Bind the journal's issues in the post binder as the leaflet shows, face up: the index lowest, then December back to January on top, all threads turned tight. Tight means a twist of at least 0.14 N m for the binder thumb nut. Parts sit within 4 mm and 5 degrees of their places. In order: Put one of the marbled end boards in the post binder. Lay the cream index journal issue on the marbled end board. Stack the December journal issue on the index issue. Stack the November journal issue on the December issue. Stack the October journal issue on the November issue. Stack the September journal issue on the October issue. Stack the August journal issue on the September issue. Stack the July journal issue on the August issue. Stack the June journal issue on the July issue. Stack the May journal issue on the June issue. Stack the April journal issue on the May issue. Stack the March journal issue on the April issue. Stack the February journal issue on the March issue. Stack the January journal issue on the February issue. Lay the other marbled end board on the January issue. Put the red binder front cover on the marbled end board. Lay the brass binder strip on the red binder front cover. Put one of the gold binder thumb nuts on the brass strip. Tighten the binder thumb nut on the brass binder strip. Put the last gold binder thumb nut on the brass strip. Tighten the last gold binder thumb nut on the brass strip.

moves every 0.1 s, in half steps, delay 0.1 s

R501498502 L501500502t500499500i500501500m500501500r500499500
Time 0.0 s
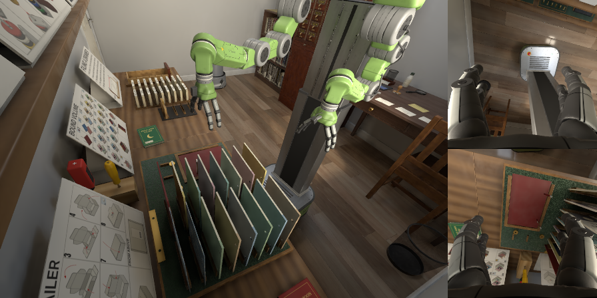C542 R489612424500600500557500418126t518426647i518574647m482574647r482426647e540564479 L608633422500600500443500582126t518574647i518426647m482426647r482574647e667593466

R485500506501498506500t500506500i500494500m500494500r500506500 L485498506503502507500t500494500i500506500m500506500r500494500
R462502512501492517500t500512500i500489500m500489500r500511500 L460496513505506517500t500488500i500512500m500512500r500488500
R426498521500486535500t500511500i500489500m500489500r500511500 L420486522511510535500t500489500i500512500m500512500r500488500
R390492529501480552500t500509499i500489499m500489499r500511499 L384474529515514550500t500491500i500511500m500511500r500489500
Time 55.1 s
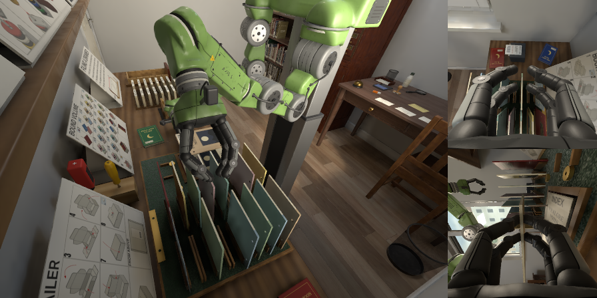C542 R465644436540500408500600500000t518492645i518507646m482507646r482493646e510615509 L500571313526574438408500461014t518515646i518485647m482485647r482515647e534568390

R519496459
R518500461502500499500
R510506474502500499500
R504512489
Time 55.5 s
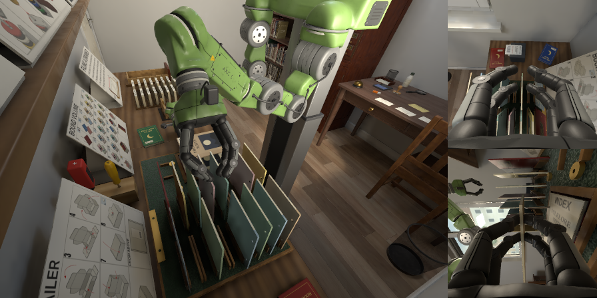C542 R468644428540502408500600502000t518492645i518507646m482507646r482493646e512616507 L500571313526574438408500461014t518515646i518485647m482485647r482515647e534568390

R503516501502500499500
R503520503503500501500
R503530501509500505500
R504542498517500508500
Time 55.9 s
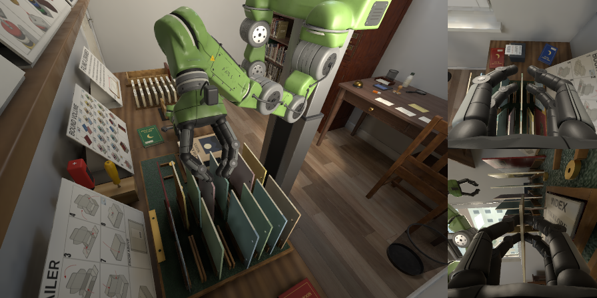C542 R468647427540503408500600503000t518492645i518507646m482507646r482493646e512617507 L500571313526574438408500461014t518515646i518485647m482485647r482515647e534568390

R504542498518500507500
R502534499516500506500
R504522498511500504500
hold
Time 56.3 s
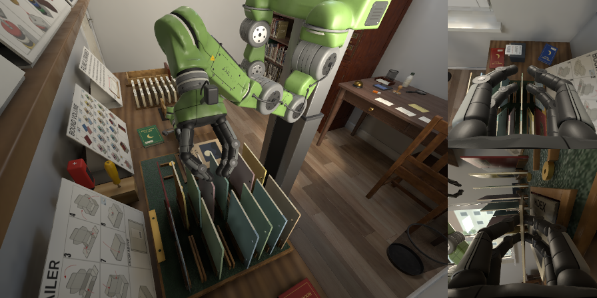C542 R469656426540515410495599514000t518492645i518507646m482507646r482493646e512617506 L500571313526574438408500461014t518515646i518485647m482485647r482515647e534568390

hold
hold
R501498502
Rt500519489i500472484m500471482r500529483
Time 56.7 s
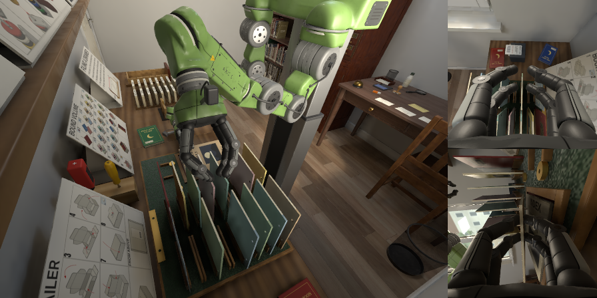C542 R469657426540518410494598517000t518492645i518507646m482507646r482493646e512618506 L500571313526574438408500461014t518515646i518485647m482485647r482515647e534568390

Rt500508496i500488494m500487494r500513494
Rt500499500i500500501m500500501r500500501
Rt500499500i500501500m500501500r500499500
Rt500499500i500502500m500501500r500499500
Rt500499499i500502499m500501499r500498499
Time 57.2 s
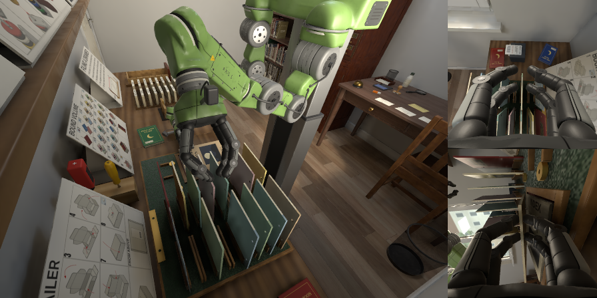C542 R469657426540517410494598516003t518490646i518508646m482510647r482491647e512618506 L500571313526574438408500461014t518515646i518485647m482485647r482515647e534568390

Rt500497499i500504499m500503499r500497499
Rm500503499r500497499
Rt500499500i500502500m500503499
hold
